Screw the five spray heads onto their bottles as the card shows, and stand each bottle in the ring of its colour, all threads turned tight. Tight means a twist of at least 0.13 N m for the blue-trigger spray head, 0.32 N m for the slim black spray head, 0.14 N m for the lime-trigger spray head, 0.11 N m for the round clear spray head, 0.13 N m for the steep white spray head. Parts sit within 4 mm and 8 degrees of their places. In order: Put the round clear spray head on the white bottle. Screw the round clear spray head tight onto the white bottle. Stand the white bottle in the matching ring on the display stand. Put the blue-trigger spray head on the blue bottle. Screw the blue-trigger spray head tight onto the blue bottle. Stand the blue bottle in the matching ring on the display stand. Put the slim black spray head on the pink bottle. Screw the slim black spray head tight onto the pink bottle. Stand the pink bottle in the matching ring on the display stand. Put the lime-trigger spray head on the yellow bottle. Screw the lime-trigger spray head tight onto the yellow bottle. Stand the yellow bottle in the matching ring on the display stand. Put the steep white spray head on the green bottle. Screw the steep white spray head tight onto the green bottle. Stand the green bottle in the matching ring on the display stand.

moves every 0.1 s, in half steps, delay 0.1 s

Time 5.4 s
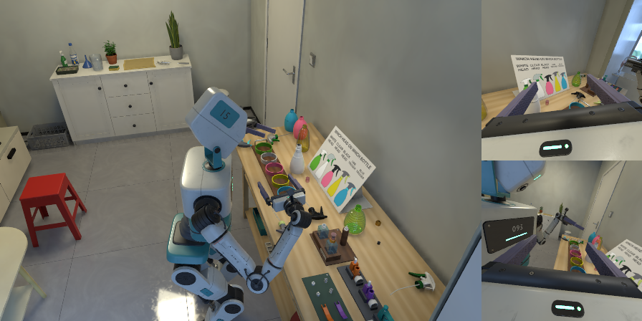C535 R528732545471507595595493529128e509788461 L532741659585507447452469418128e449801666

hold
L506504517503506503500
L514512544506512506500
L521516558512520509500
L528518554516528509500
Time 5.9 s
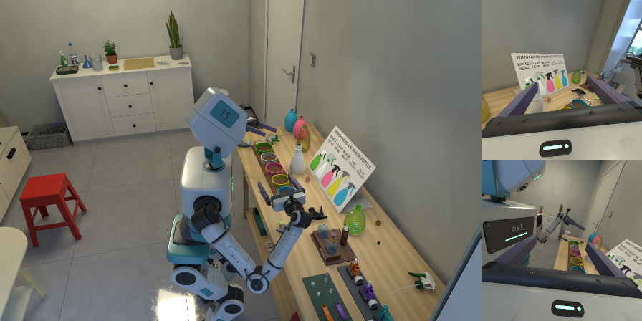C535 R528732545471507595595493529128e509788461 L534743665581511442447470420128e450797670

L531514531517530507500
L529510502518530502500
L526504471520530497500
L523500447521530493500
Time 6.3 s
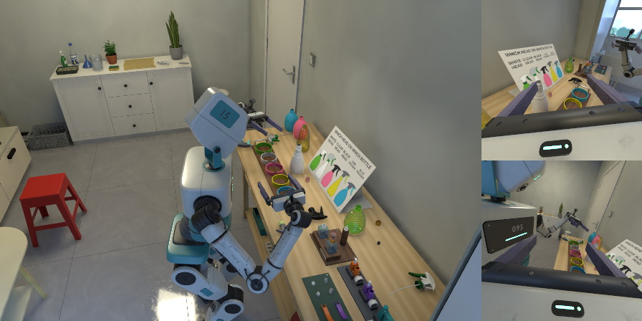C535 R528732545471507596595493529128e509788461 L541745669565522427430478432128e456784681

L521498429519528489500
L520494414517528488500
L520492408517528488500
L519494406519528487500
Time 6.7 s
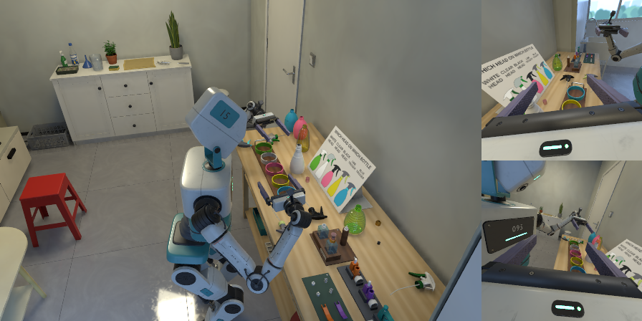C535 R528732545471507595595493529128e509788461 L545744652549529418415493447128e462777685

L520498408521528488500
L520500410521526488500
L519504417521524488500
L516510426524520489500
